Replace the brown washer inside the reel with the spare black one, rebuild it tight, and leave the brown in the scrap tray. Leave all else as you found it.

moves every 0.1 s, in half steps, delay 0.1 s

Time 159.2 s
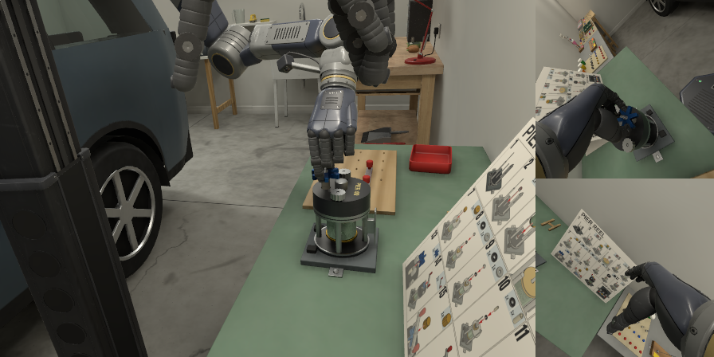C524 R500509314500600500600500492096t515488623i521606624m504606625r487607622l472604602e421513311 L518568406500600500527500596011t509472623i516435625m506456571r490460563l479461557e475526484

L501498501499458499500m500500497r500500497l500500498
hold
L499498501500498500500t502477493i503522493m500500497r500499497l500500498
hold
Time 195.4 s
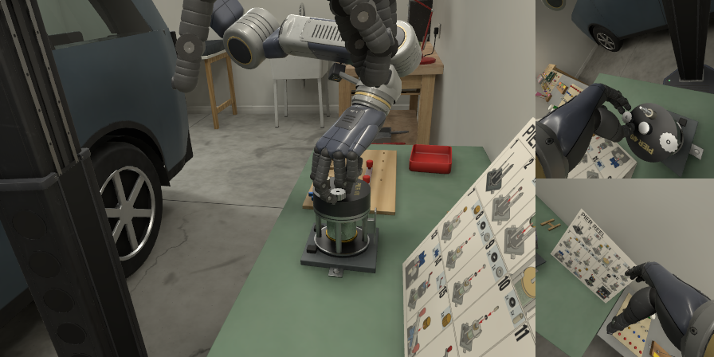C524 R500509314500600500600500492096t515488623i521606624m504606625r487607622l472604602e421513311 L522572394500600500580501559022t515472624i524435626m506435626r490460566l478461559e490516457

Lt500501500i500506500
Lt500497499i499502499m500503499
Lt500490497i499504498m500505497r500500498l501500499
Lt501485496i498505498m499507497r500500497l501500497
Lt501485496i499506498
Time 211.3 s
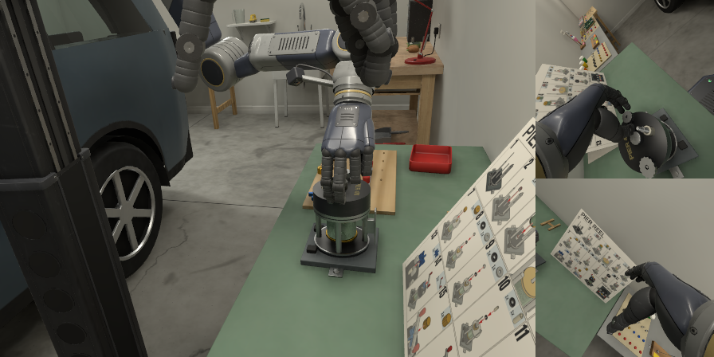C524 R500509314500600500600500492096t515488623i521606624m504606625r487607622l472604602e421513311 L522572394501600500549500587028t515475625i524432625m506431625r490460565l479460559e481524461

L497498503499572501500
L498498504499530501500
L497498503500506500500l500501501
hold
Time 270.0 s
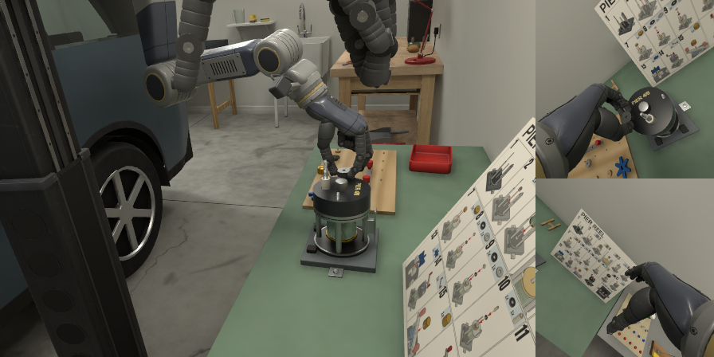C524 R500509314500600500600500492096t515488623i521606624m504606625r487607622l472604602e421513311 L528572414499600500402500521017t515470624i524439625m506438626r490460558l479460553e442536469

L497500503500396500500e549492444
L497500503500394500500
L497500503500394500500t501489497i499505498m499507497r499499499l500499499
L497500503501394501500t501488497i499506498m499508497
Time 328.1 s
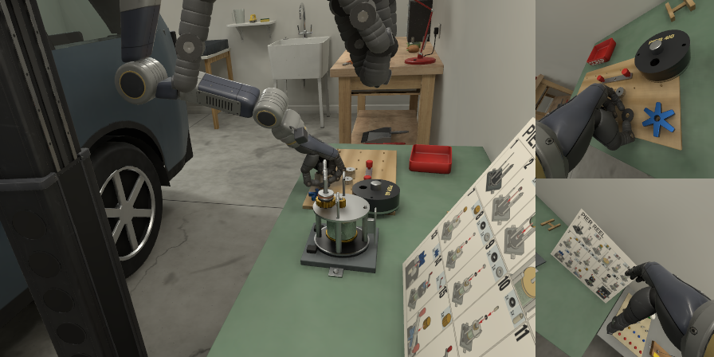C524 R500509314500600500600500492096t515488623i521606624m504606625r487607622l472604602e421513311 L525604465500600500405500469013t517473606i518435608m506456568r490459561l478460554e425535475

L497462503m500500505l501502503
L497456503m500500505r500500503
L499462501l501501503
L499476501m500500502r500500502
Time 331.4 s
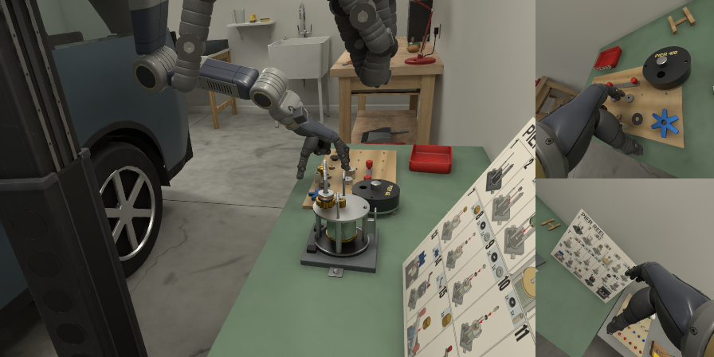C524 R500509314500600500600500492096t515488623i521606624m504606625r487607622l472604602e421513311 L525594465500600500405500469096t515512623i523394624m507394626r490459565l479461559e431531495

Le529486544
Le532484544
hold
hold
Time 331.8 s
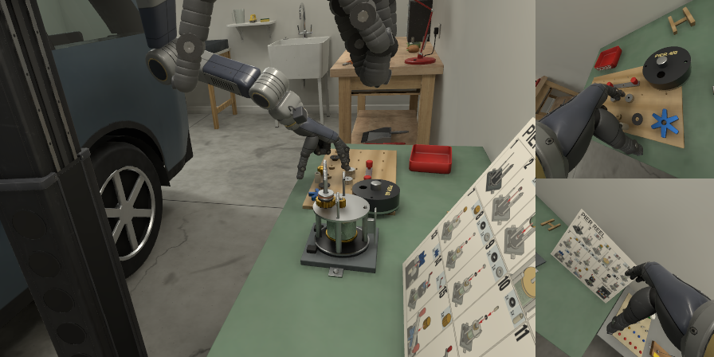C524 R500509314500600500600500492096t515488623i521606624m504606625r487607622l472604602e421513311 L525594465500600500405500469096t515512623i523394624m507394626r490459565l479461559e435529502

L497500500
hold
hold
hold
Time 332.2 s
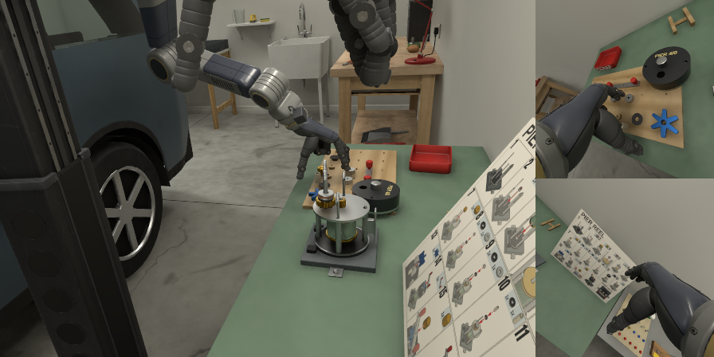C524 R500509314500600500600500492096t515488623i521606624m504606625r487607622l472604602e421513311 L525594465500600500405500469096t515512623i523394624m507394626r490459565l479461559e436529503

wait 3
Lt500496502i500502501m500502500e504498504
Lt500484502i500510501m500510500
Lt500483502i500511501m500512500
Lt500487500i500512500m500511500
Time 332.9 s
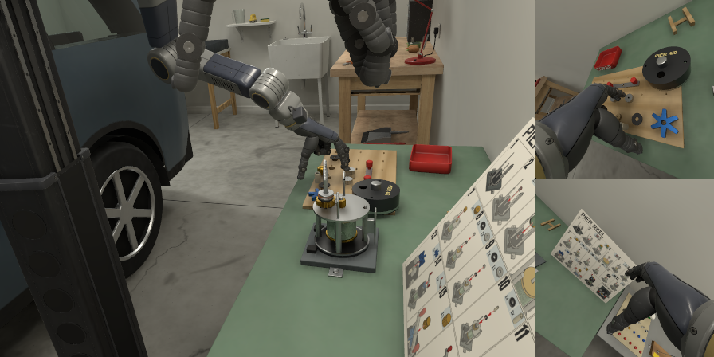C524 R500509314500600500600500492096t515488623i521606624m504606625r487607622l472604602e421513311 L525594465500600500405500469095t515507624i523398625m507397626r490459565l479461559e437528503

Lt499491500i500511500m500511500
Lt499489500i500512500m500512500
Lt500486500i500512500m500512500
L499498501i500511500m500512500
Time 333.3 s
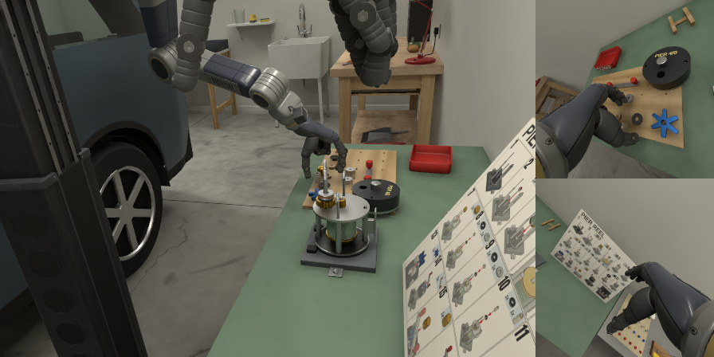C524 R500509314500600500600500492096t515488623i521606624m504606625r487607622l472604602e421513311 L525594465500600500405500469062t515490625i523414626m507413626r490459565l479461559e436528503

L499488501t500496500
L499474501t500498499i500502500m500503499l500499500
L497460503t500499500i500503500m500503500
L496450501i500502500m500502500e501494510
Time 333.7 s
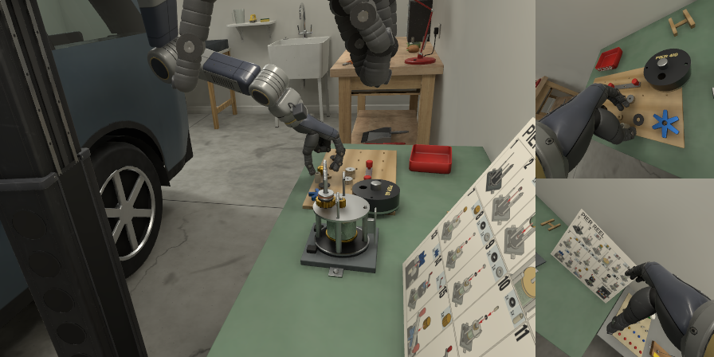C524 R500509314500600500600500492096t515488623i521606624m504606625r487607622l472604602e421513311 L525591465500600500405500469042t515481625i523424626m506424625r490459565l479461559e436528504

L499444501t500496499i500504499m500504499r500500498l500500498e504494510
L500442500t500499500i500501500m500501500r500501501l500500501e503498506
L499438501t500495499i500503499m500502499r500500499l500500499e501500501
L499436501t500500501i500501500m500501500r500500501l500500501e503502497
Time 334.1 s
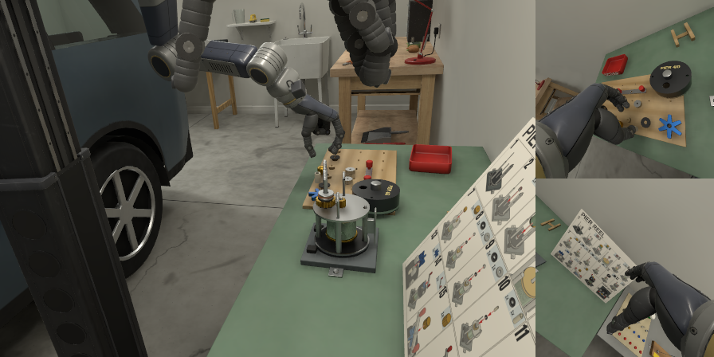C524 R500509314500600500600500492096t515488623i521606624m504606625r487607622l472604602e421513311 L525580465500600500405500469036t515478624i523427625m506427625r491459565l479461558e436527505

L499434501t500497500e506504495
L497432500t500502501e508506490
L497428500t500501500m500500501e511508485
L497426500t500502500e506516465
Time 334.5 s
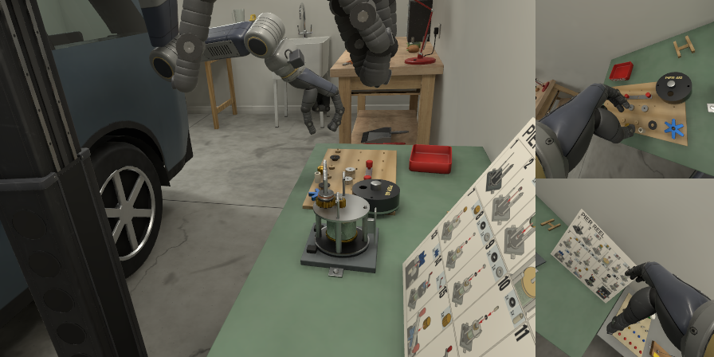C524 R500509314500600500600500492096t515488623i521606624m504606625r487607622l472604602e421513311 L525565465500600500405500469033t515476624i523428625m506428625r491460566l478461559e437528505

L499432501e501526442
L499442501e499528431
L499460501e499520439
L499476501e498512456
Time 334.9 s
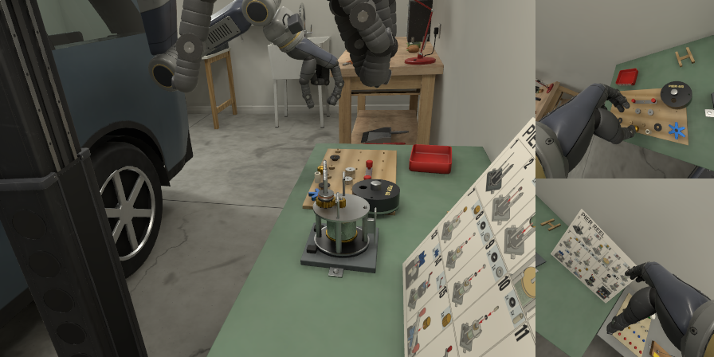C524 R500509314500600500600500492096t515488623i521606624m504606625r487607622l472604602e421513311 L525551465500600500405500469035t515478624i523428625m506428626r491460566l478461559e438532494

L497490503e498508477
L497496503e499504493
hold
hold
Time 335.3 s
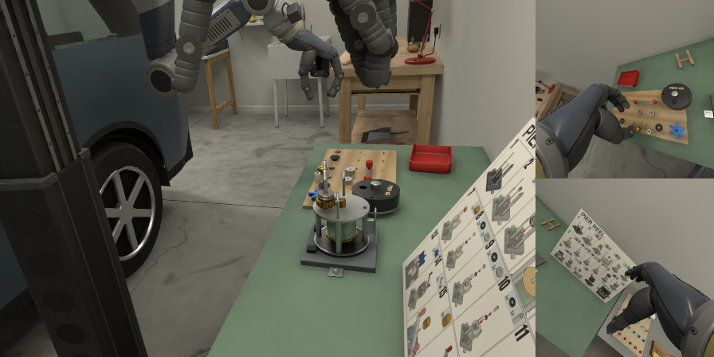C524 R500509314500600500600500492096t515488623i521606624m504606625r487607622l472604602e421513311 L525547465500600500405500469035t515478624i523428625m506428626r491460566l478461559e438534488

hold
L497502500
L496504498499502501500
L493506498
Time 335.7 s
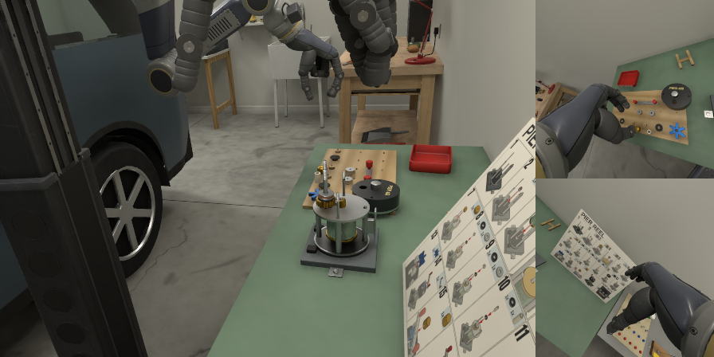C524 R500509314500600500600500492096t515488623i521606624m504606625r487607622l472604602e421513311 L524548464500600500405500469035t515478624i523428625m506428626r491460566l478461559e438534488

L490508495498504504500e495502494
L486512494498506507500e495504486
L484516488497506508500e492504485
L482518486495508510500e492502488
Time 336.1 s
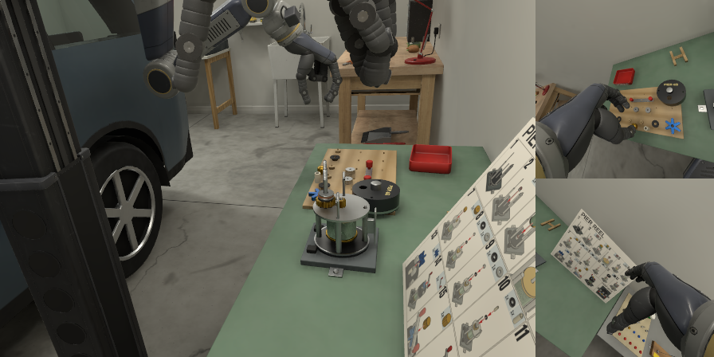C524 R500509314500600500600500492096t515488623i521606624m504606625r487607622l472604602e421513311 L522550463496600499404496473035t515478624i523428625m506428626r491460566l478461559e437534487

L481518482494510511500e491502487
L480518478492510510500e490502482
L477518475491512511500e488502481
L477518472491514511500e491504478
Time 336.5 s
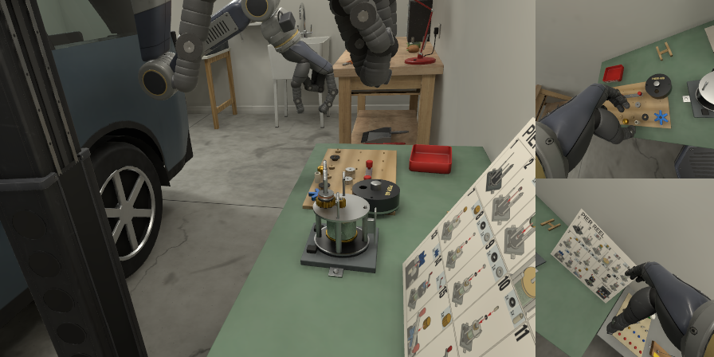C524 R500509314500600500600500492096t515488623i521606624m504606625r487607622l472604602e421513311 L518554458488599495403487480035t515478624i523428625m506428626r491460566l478461559e435535484

L479516468491516511500e493504477
L481514464488518511500e496504474
L482510459487518509500e497502473
L485506460485518508500e499502472
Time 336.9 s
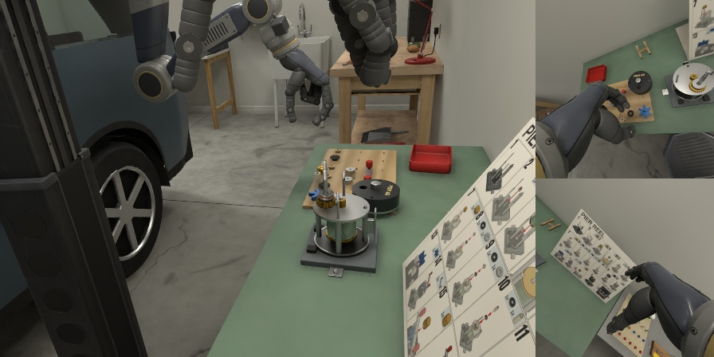C524 R500509314500600500600500492096t515488623i521606624m504606625r487607622l472604602e421513311 L514558450479597489403478494035t515478624i523428625m506428626r491460566l478461559e433535480

L488500457484520506500e503502470
L492496456484522503500e506504471
L497490455484524501500
L504484456485524498500
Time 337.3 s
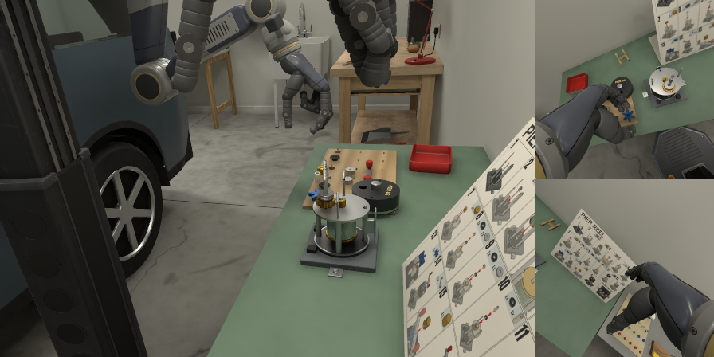C524 R500509314500600500600500492096t515488623i521606624m504606625r487607622l472604602e421513311 L512557440473595482404475512035t515478624i523428625m506428626r491460566l478461559e433536474

L508480458483524496500
L512476462483524494500e522500480
L514472465485526489500e526500487
L521466470485528487500e530500489
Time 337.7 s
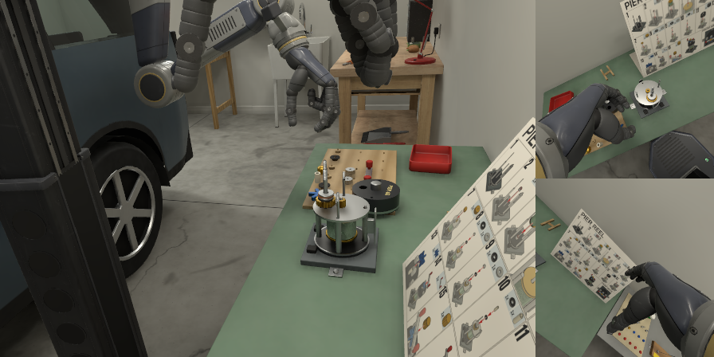C524 R500509314500600500600500492096t515488623i521606624m504606625r487607622l472604602e421513311 L514553430472593477407480532035t515478624i523428625m506428626r491460566l478461559e437536468

L524464476487526485500e534500490
L523464484491526484500e534498496
L525466491492526483500e535498500
L527466497494524481500e536496507
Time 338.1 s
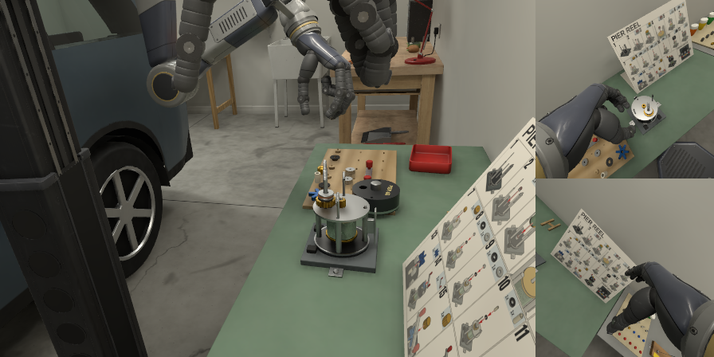C524 R500509314500600500600500492096t515488623i521606624m504606625r487607622l472604602e421513311 L520545425478594474415494552035t515478624i523428625m506428626r491460566l478461559e444536466

L527468503495524480500e536496513
L526470511498524480500e536496519
L525474518501524480500e534494523
L521478524502522482500e531494528
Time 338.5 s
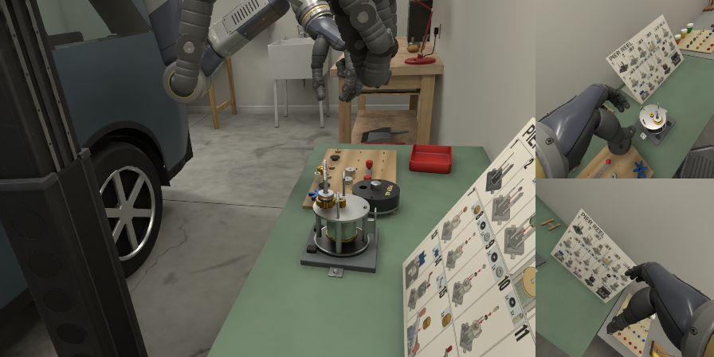C524 R500509314500600500600500492096t515488623i521606624m504606625r487607622l472604602e421513311 L526539426487596476426507567035t515478624i523428625m506428626r491460566l478461559e452535469

L518484529504522483500e528494534
L514488533506522483500e524492538
L512492537508520485500e519490542
L509498540508518488500e515490543
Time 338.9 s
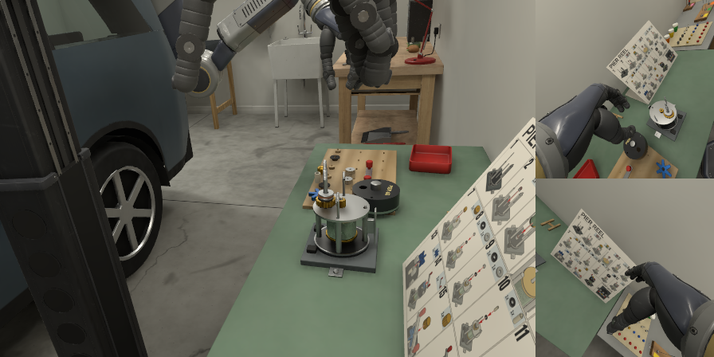C524 R500509314500600500600500492096t515488623i521606624m504606625r487607622l472604602e421513311 L531536432496598481440513579035t515478624i523428625m506428626r491460566l478461559e458534476

L505502544509518489500e511490544
L501506545509518492500e508490544
L498510545509516495500e502488544
L495512545509516495500e499488544
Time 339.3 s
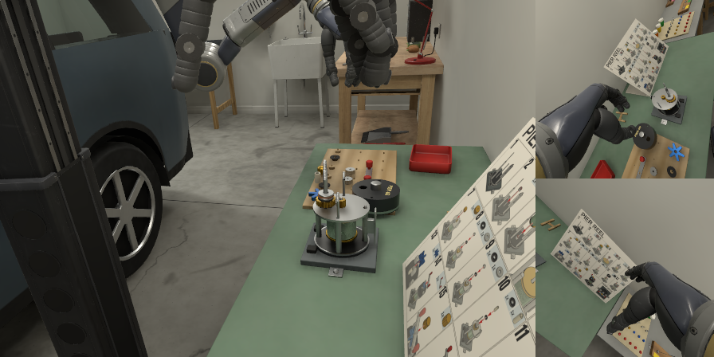C524 R500509314500600500600500492096t515488623i521606624m504606625r487607622l472604602e421513311 L532537441501599488452511587035t515478624i523428625m506428626r491460566l478461559e460532486

L492514545509514495500e495488542
L489516545509512498500e491490541
L487516542507512499500e491488538
L485516540506512500500e488488535
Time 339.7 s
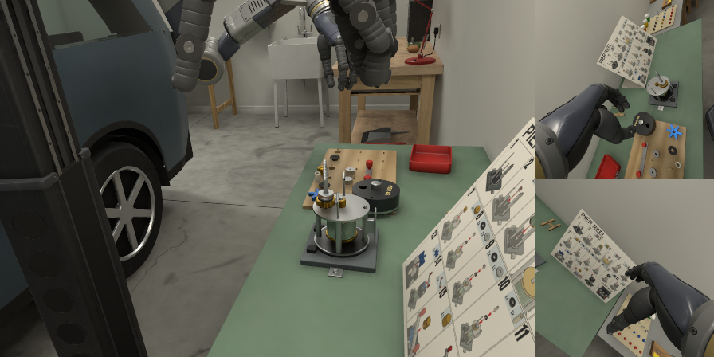C524 R500509314500600500600500492096t515488623i521606624m504606625r487607622l472604602e421513311 L531540451503600494461506592035t515478624i523428625m506428626r491460566l478461559e459530495

L484516539504510502500e489490532
L484516536504508502500e489490529
L484516530504506502500e487492525
L484514528504506502500e488492522
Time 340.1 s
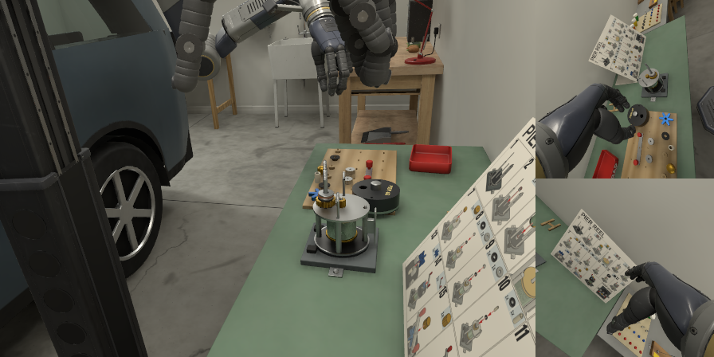C524 R500509314500600500600500492096t515488623i521606624m504606625r487607622l472604602e421513311 L528544459502600498468503595035t515478624i523428625m506428626r491460566l478461559e456528502

L485510522503504503500e489492518
L488508519503504503500e492494515
L489508515e494494511
L491506511501502501500e494496508
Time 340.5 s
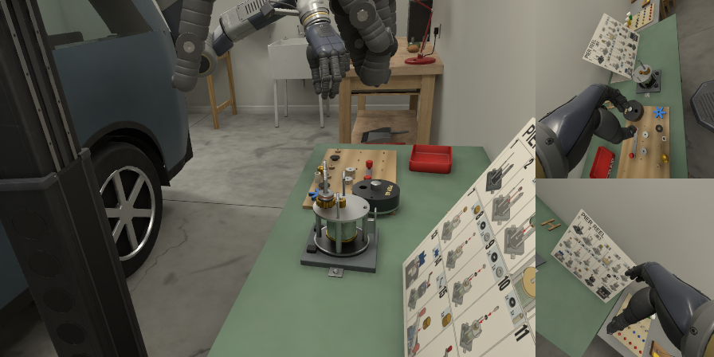C524 R500509314500600500600500492096t515488623i521606624m504606625r487607622l472604602e421513311 L525547464500600500471500596035t515478624i523428625m506428626r491460566l478461559e453526505

L494502508e497498506
hold
hold
hold
L497488497500498500500
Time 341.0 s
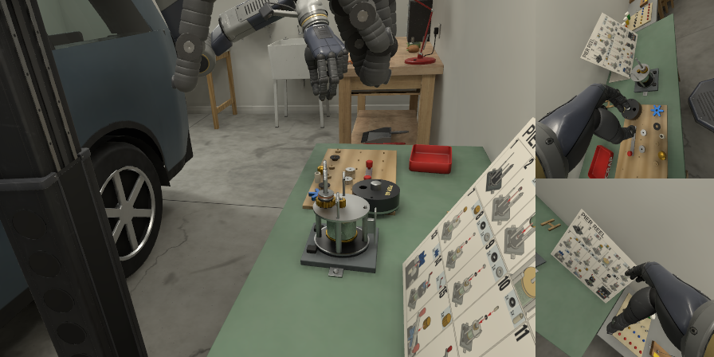C524 R500509314500600500600500492096t515488623i521606624m504606625r487607622l472604602e421513311 L525547465500600500472500596035t515478624i523428625m506428626r491460566l478461559e452526507

L496476487500492500500
L493468460499484499500
L491470433499478499500
L488480409500472500500
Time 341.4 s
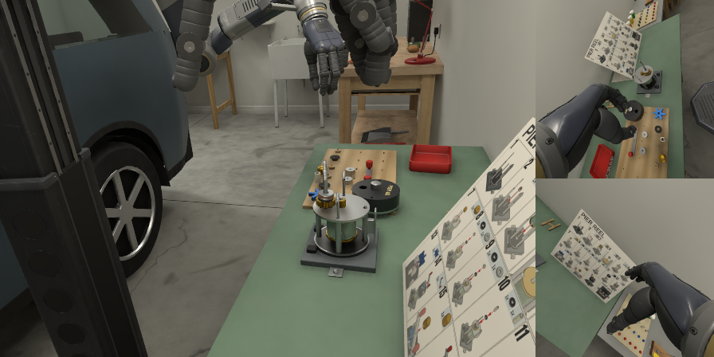C524 R500509314500600500600500492096t515488623i521606624m504606625r487607622l472604602e421513311 L524543461500600500466500594035t515478624i523428625m506428626r491460566l478461559e453526506

L487492393500466500500
L487504390499462499500e501520453
L487514390497462497500
L487522393497462497500
